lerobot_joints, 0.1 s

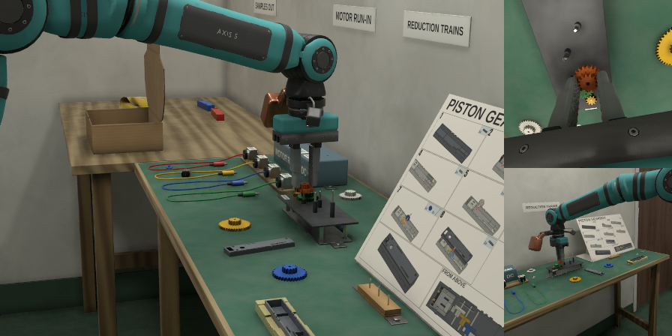R joints 63 14 91 0 75 -74, 394 -656 80, 0 0 -100, -19 98 0, 22. Base. Camera -932 -384 439, 96 -13 -24, -13 -99 0
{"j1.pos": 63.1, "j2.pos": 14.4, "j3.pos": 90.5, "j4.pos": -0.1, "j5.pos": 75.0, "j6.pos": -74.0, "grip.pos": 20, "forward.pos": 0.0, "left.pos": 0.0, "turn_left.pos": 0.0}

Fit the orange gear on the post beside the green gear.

{"j1.pos": 63.1, "j2.pos": 14.5, "j3.pos": 91.1, "j4.pos": -0.1, "j5.pos": 74.3, "j6.pos": -73.9, "grip.pos": 10, "forward.pos": 0.1, "left.pos": 0.1, "turn_left.pos": 0.0}
